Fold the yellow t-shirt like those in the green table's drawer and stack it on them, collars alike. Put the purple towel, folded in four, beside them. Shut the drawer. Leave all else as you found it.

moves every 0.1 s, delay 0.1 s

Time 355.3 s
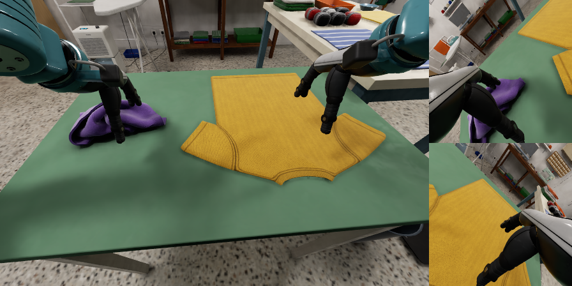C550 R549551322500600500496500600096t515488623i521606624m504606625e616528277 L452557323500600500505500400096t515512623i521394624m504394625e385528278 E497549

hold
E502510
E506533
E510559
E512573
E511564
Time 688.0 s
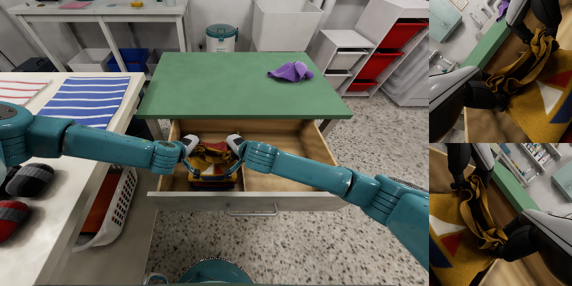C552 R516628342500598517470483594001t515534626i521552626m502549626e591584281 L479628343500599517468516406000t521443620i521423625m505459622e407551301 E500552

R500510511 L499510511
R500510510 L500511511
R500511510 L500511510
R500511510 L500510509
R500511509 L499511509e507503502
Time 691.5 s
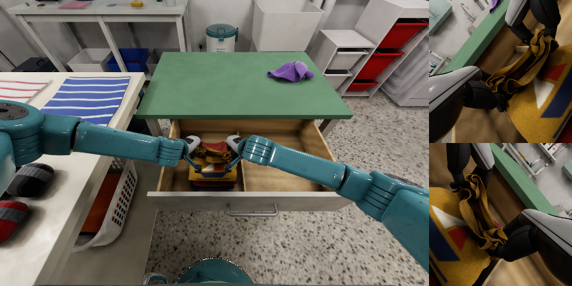C552 R516632343500600508470492595001t515534626i521552626m502549626e590583283 L480632343500600508468508406000t521443620i521423625m505459622e409551302 E500552

R500485492501500500500 L500485492501500500500e496489500
R500485492 L500486492e495491500
R500486492501500500500 L500486493e495492500
R500486492 L500486493501500500500e496492499
R501486491 L500486491
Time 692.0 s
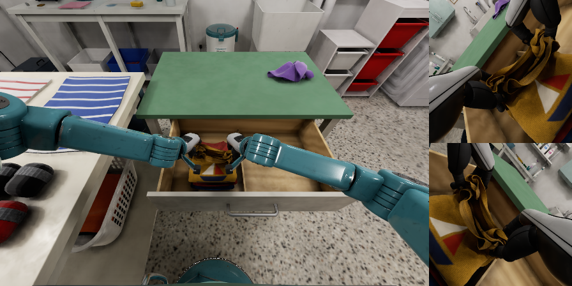C552 R516624338500600510470490595001t515534626i521552626m502549626e592581282 L480624339500599510468509406000t521443620i521423625m505459622e406546301 E500552

R500487490501500500500 L500487489
R500489489 L500489489501500500500
R500489488501500499500 L500489488
R500489487 L500489488
R500490487501500500500 L500489488501500500500
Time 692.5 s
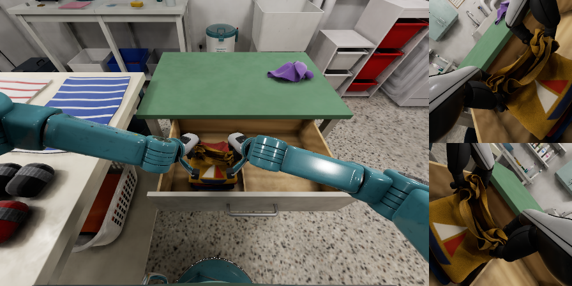C552 R516617333500599512470489595001t515534626i521552626m502549626e594580282 L480617333500599512468511406000t521443620i521423625m505459622e404543301 E500552

R500490487e504497500 L500489487
R500489487501500500500e503497501 L500490487501500500500
R500490487e502499500 L500490487
R500493486e501501499 L500493486
R500495485e501502498 L500495485
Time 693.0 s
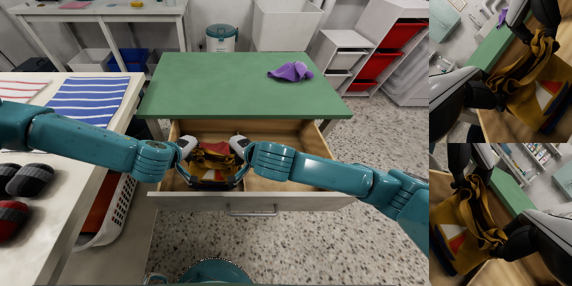C552 R516612325500599513470487595001t515534626i521552626m502549626e595580281 L480612326500599513468513406000t521443620i521423625m505459622e402542300 E500552

R500498484e501503497 L500498484
R500499483e501503497 L500499484
R500499483e501503497 L500500483
R500500484e500504496 L500500484
R500505487e501505495 L500504487
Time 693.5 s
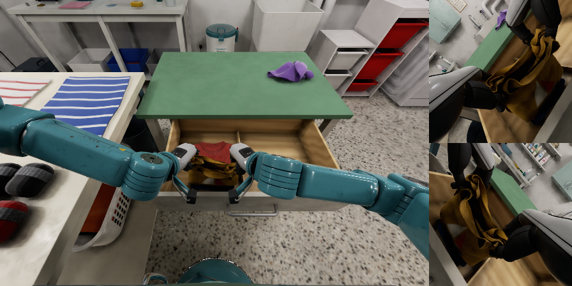C552 R516611316500599513470487595001t515534626i521552626m502549626e596581280 L480611317500599513468513406000t521443620i521423625m505459622e403543300 E500552

R500510491e501505494 L500510491
R500512499e501503496 L500512499
R500511507 L500511507
R500509512 L500509512e502502500
R500506515501500500500 L500506515e502498501
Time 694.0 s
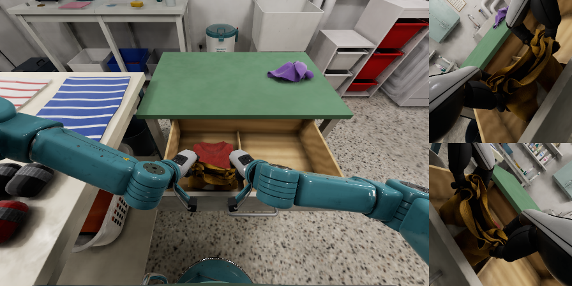C552 R516617317500599513470488595001t515534626i521552626m502549626e596583278 L480617317500599513468512406000t521443620i521423625m505459622e404546300 E500552

R501504516 L500504515501500500500e501498501
R500505516 L499505515e501500500
R500506515 L499507515
R500507514 L500508515
R500508514 L500508514
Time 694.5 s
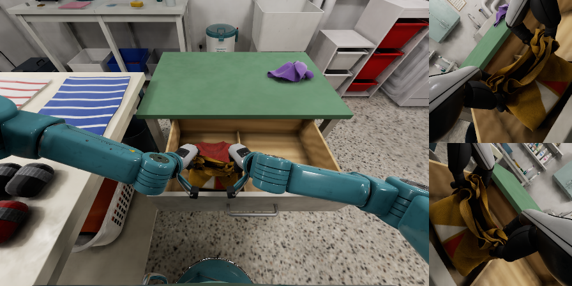C552 R516620325500599514470487595001t515534626i521552626m502549626e595582279 L480620326500599514468513406000t521443620i521423625m505459622e404546300 E500552

R500509514 L500508514
R500509514 L500508514
R500509514 L500509514
R500509514 L500510513
R501510513 L499510513e505502502
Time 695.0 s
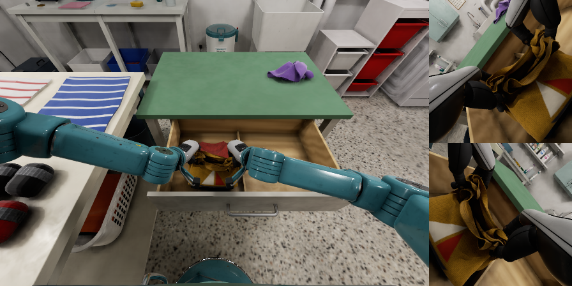C552 R516625333500599514470487594001t515534626i521552626m502549626e594583280 L480625333500599514468513406000t521443620i521423625m505459622e405548301 E500552

R501510512 L500510513
R500511512 L500510513
R500511512 L499511512
R500511512e496499503 L499511512
R500512511e496499503 L500512511
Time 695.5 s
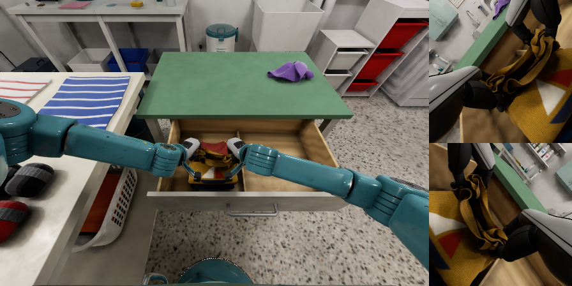C552 R516631340500599514470487594001t515534626i521552626m502549626e592583281 L480630340500599514468513406000t521443620i521423625m505459622e408550301 E500552

R500512510 L500513510
R500513510 L499513510
R500513509 L499513509
R501511507 L500510507
R501507504 L500506505
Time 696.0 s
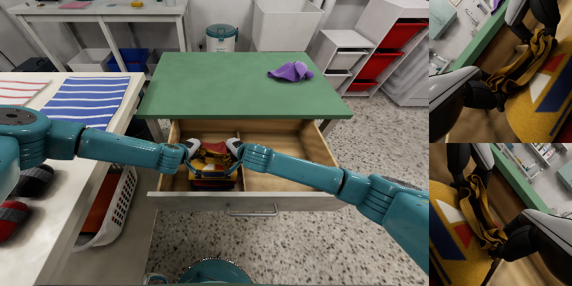C552 R517637345500599514470487594001t515534626i521552626m502549626e589584282 L480637345500599514468513406000t521443620i521423625m505459622e410555301 E500552

R500504502 L500503502
hold
hold
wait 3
R501500501t503529488i499482492m503492495 L499501502t497490494i499512498m500500499
R500500503t501510495i500500498m502505498 L499501504500499500500t495510502i500506499m499485503
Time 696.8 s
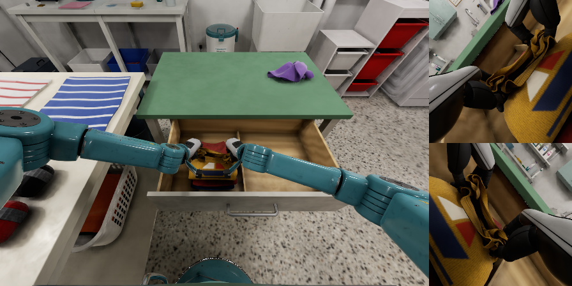C552 R516638345500599514470487594002t515534625i520552626m502549626e589584282 L480638346500599514468513406000t521443620i521423625m505459622e411555302 E500552

R500500504t500487499i501520500m501524500 L500500505t495530505i500500501m499466506
R500499504t499478500i502525501m501524500 L500499504t494541504i500497500m500465503
R500499503t499476500i501520499m501524499 L501499503t496539501m501473499
R500499503t500484499i501512498m501512499 L501500503t498530498i500497499m501482497
R500499503t500491499i500504499 L500500504t498520498i500499500m500492499e503497502
